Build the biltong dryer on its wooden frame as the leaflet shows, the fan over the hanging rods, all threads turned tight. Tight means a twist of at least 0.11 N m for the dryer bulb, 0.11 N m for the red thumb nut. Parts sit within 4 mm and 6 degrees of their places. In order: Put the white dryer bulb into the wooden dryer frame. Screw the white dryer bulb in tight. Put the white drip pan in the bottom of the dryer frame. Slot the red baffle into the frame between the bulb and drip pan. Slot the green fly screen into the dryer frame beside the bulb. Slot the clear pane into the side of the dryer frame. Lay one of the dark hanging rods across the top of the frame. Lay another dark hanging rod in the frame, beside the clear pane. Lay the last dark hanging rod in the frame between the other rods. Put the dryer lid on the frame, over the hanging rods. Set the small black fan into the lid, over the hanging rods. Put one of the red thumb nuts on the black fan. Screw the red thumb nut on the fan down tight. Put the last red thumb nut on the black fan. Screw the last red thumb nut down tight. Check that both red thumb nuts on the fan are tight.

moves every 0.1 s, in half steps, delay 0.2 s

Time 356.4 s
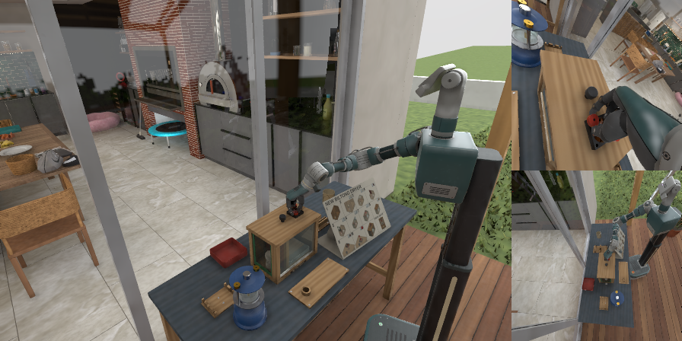C525 R537697539502600500400502503008t507530624i522560626m507545570r490542562l479541556e627655589

Rt509509497
Rt504499500i497500500
Rt502497500i499503500
Rt501495500i500505500
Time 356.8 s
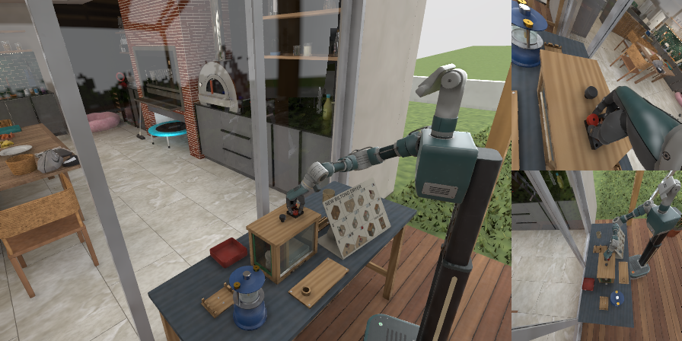C525 R537697539502600500400502503012t515527625i515563626m507545570r490542562l479541556e627655589

Rt498497499i503503499
R501500497t492499500i508500500
Rt487504500i513496500
Rt486507500i513493500
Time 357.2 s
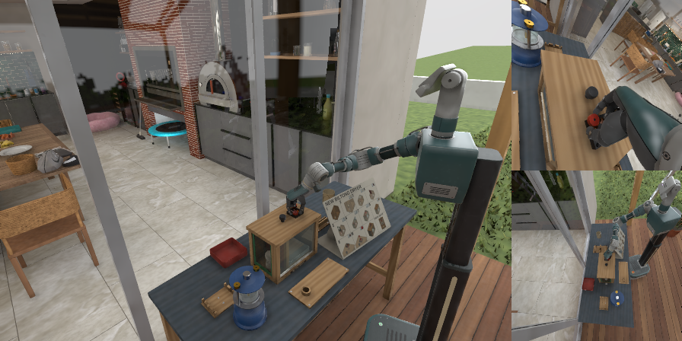C525 R537697539502600500400502503017t512523624i519566626m507545570r490542562l479541556e627655589

Rt492508500i507493500
Rt500509500i500492499
Rt507510499i495490497
Rt508510499i494490497
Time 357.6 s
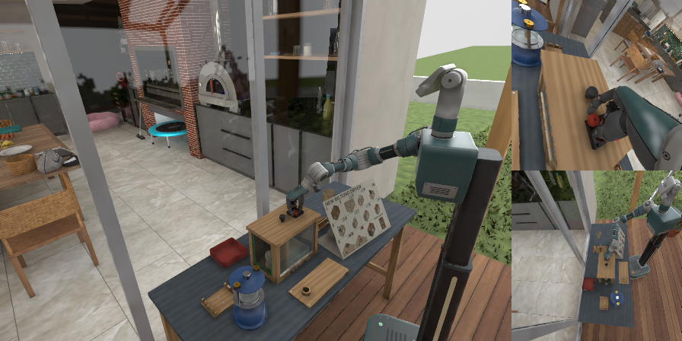C525 R537697539502600500400502503005t500532624i530558626m507545570r490542562l479541556e627655589

Rt508505500i495493498
Ri495494498
Rt509505499i494494497
Rt509505498i494494497
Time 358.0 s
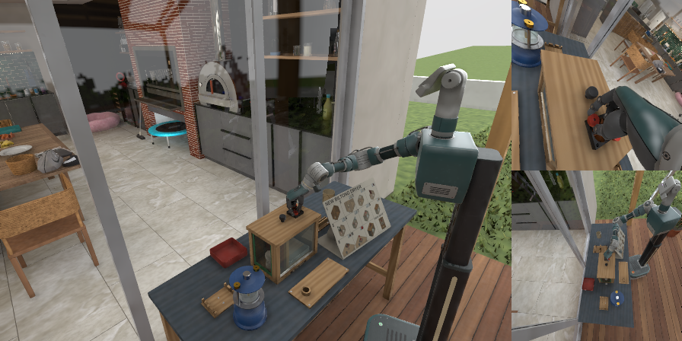C525 R537697539502600500400502503003t504533625i527557626m507545570r490542562l479541556e627655589

Rt510506498i494493497
Rt510507498i494492497
Rt510508498i495492497
Rt509509497i496491497
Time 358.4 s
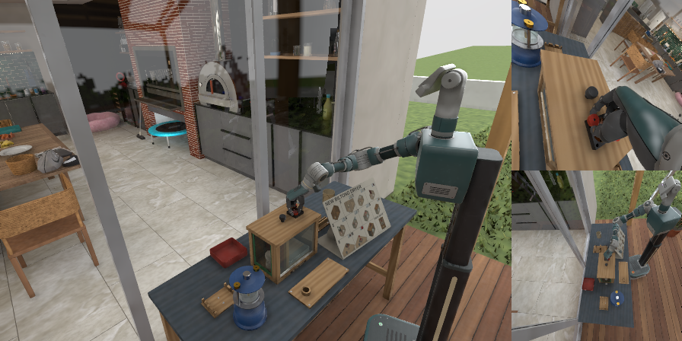C525 R537697539502600500400502503009t510529625i521560626m507545570r490542562l479541556e627655589

Ri498491497
Rt502498500i498502500
Rt500495500i499505500
Rt498495500i501505500
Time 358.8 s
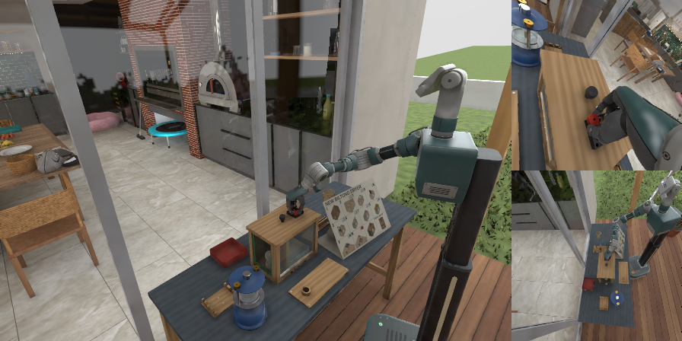C525 R537697539502600500400502503012t516527625i515563626m507545570r490542562l479541556e627655589

Rt494498500i506502500
Rt488502500i511498500
Rt486506500i514494500
Rt490508499i510493499
